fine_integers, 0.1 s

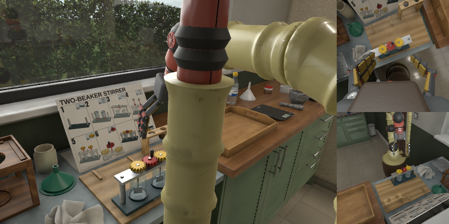R 435 99 285, 34 9 -94, 15 -99 -4, 110. Base. Camera -194 260 601, 89 -25 -38, -25 -97 4
43461,9903,28505,-30219,-2166,-5407,10950,0,0,0

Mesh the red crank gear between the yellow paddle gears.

done
